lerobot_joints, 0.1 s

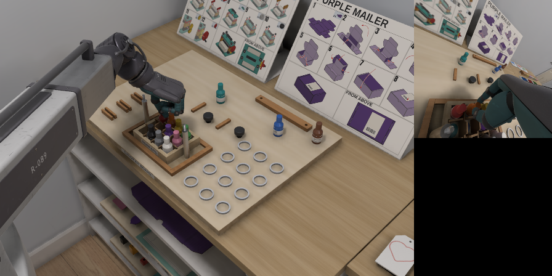R joints -52 81 143 -37 -71 80, 532 468 95, -1 -1 -100, 95 -31 -1, 0, tips 21 35 122, 22 60 122, 5 29 74, -9 31 82, -18 33 72. Torso joints 696. Base. Camera 232 -449 868, 30 68 -67, 91 -42 -3
{"j1.pos": -52.5, "j2.pos": 80.8, "j3.pos": 143.2, "j4.pos": -36.5, "j5.pos": -71.5, "j6.pos": 79.5, "grip.pos": 0, "thumb_x.pos": 21.4, "thumb_y.pos": 34.7, "thumb_z.pos": 122.4, "index_x.pos": 21.7, "index_y.pos": 60.1, "index_z.pos": 122.3, "middle_x.pos": 5.1, "middle_y.pos": 28.8, "middle_z.pos": 74.2, "ring_x.pos": -8.8, "ring_y.pos": 31.1, "ring_z.pos": 81.6, "little_x.pos": -18.2, "little_y.pos": 33.1, "little_z.pos": 72.2, "t1.pos": 695.9, "forward.pos": 0.0, "left.pos": 0.0, "turn_left.pos": 0.0}

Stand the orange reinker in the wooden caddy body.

{"j1.pos": -52.5, "j2.pos": 80.3, "j3.pos": 143.6, "j4.pos": -36.6, "j5.pos": -71.1, "j6.pos": 79.9, "grip.pos": 0, "thumb_x.pos": 21.9, "thumb_y.pos": 42.8, "thumb_z.pos": 119.5, "index_x.pos": 21.1, "index_y.pos": 54.6, "index_z.pos": 121.4, "middle_x.pos": 5.1, "middle_y.pos": 28.6, "middle_z.pos": 74.9, "ring_x.pos": -9.0, "ring_y.pos": 31.2, "ring_z.pos": 81.3, "little_x.pos": -18.3, "little_y.pos": 33.1, "little_z.pos": 72.4, "t1.pos": 695.9, "forward.pos": 0.0, "left.pos": -0.2, "turn_left.pos": 0.0}
